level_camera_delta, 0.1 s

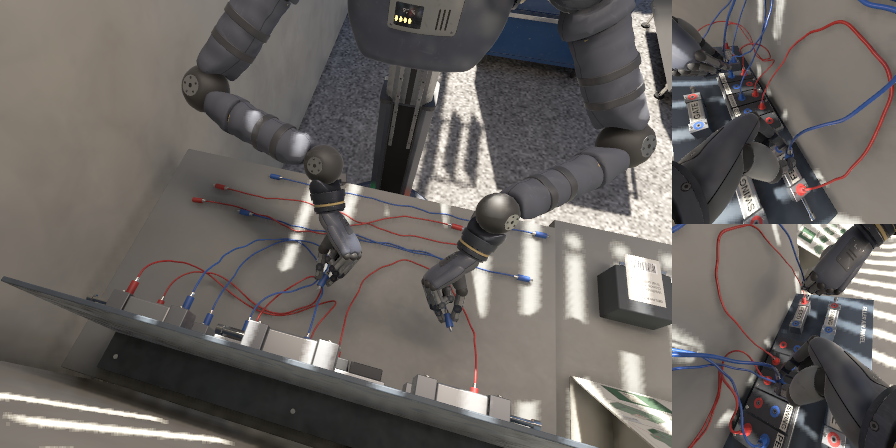R -29 708 268, -47 65 -60, 84 12 -53, 2, tips 13 34 125, 16 57 127, 7 45 62, -10 43 56, -22 41 51. L 208 738 199, 15 62 -77, 97 -25 -1, 2, tips 16 -34 124, 16 -57 126, 7 -45 63, -10 -43 56, -22 -42 51. Base. Camera 848, -1 88 48, 100 1 0

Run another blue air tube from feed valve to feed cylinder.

R518502468502482500498t503520493i503479492m500500500r500500500l501499501 L475506479502516497498t502482493i503519493m500500500r499500500l501500500 B500500500
